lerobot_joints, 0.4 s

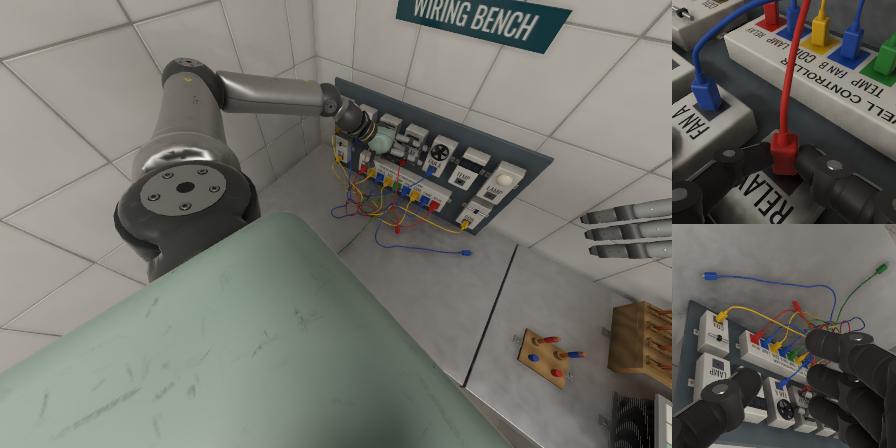R joints 130 41 -108 109 -58 36 22, 500 -73 1299, 5 44 -89, -87 46 18, 27, tips 0 -23 145, 23 21 146, 0 21 146, -23 21 146. L joints 80 77 -97 98 -25 13 40, 626 354 1077, 59 -51 -62, -3 75 -66, 9, tips 0 14 143, 23 -77 146, 0 -12 145, -23 -77 145. Torso joints 861. Base. Camera 94 54 1575, 35 42 -84, 77 -64 0
{"right_j1.pos": 130.2, "right_j2.pos": 40.6, "right_j3.pos": -108.1, "right_j4.pos": 109.4, "right_j5.pos": -57.8, "right_j6.pos": 36.1, "right_j7.pos": 22.2, "right_grip.pos": 21, "right_thumb_x.pos": 0.0, "right_thumb_y.pos": -23.1, "right_thumb_z.pos": 144.8, "right_index_x.pos": 23.0, "right_index_y.pos": 21.5, "right_index_z.pos": 146.3, "right_middle_x.pos": 0.0, "right_middle_y.pos": 21.5, "right_middle_z.pos": 146.3, "right_ring_x.pos": -23.0, "right_ring_y.pos": 21.5, "right_ring_z.pos": 146.3, "left_j1.pos": 79.8, "left_j2.pos": 77.4, "left_j3.pos": -96.7, "left_j4.pos": 98.2, "left_j5.pos": -25.0, "left_j6.pos": 13.0, "left_j7.pos": 40.1, "left_grip.pos": 7, "left_thumb_x.pos": 0.0, "left_thumb_y.pos": 14.4, "left_thumb_z.pos": 143.2, "left_index_x.pos": 23.0, "left_index_y.pos": -76.6, "left_index_z.pos": 145.5, "left_middle_x.pos": 0.0, "left_middle_y.pos": -11.9, "left_middle_z.pos": 145.3, "left_ring_x.pos": -23.0, "left_ring_y.pos": -76.7, "left_ring_z.pos": 145.3, "t1.pos": 861.1, "forward.pos": 0.0, "left.pos": 0.0, "turn_left.pos": 0.0}

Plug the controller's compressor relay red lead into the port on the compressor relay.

{"right_j1.pos": 130.1, "right_j2.pos": 40.4, "right_j3.pos": -108.2, "right_j4.pos": 109.1, "right_j5.pos": -57.8, "right_j6.pos": 36.1, "right_j7.pos": 22.0, "right_grip.pos": 21, "right_thumb_x.pos": 0.0, "right_thumb_y.pos": -23.0, "right_thumb_z.pos": 144.4, "right_index_x.pos": 23.0, "right_index_y.pos": 21.6, "right_index_z.pos": 146.3, "right_middle_x.pos": 0.0, "right_middle_y.pos": 21.6, "right_middle_z.pos": 146.3, "right_ring_x.pos": -23.0, "right_ring_y.pos": 21.6, "right_ring_z.pos": 146.3, "left_j1.pos": 79.3, "left_j2.pos": 77.0, "left_j3.pos": -96.2, "left_j4.pos": 97.8, "left_j5.pos": -25.1, "left_j6.pos": 13.1, "left_j7.pos": 40.0, "left_grip.pos": 0, "left_thumb_x.pos": 0.0, "left_thumb_y.pos": -17.0, "left_thumb_z.pos": 124.6, "left_index_x.pos": 23.0, "left_index_y.pos": -77.7, "left_index_z.pos": 145.5, "left_middle_x.pos": 0.0, "left_middle_y.pos": 34.1, "left_middle_z.pos": 109.5, "left_ring_x.pos": -23.0, "left_ring_y.pos": -77.1, "left_ring_z.pos": 145.0, "t1.pos": 861.0, "forward.pos": 0.1, "left.pos": 0.0, "turn_left.pos": 0.0}
